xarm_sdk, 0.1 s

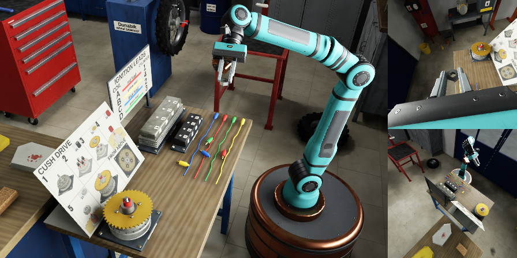R 561 7 440, 49 62 -62, 79 -62 0, 26. Base. Camera 1088 930 1055, -32 -72 -62, -91 41 0
arm.set_servo_cartesian([560.6, 7.3, 440.0, 179.7, -52.0, 52.2])
arm.set_gripper_position(202)
base.move(0.0, 0.0, 0.0)

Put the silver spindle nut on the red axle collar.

arm.set_servo_cartesian([561.1, 7.7, 439.8, 179.8, -52.1, 52.2])
arm.set_gripper_position(0)
base.move(32.0, 33.0, -1.5)
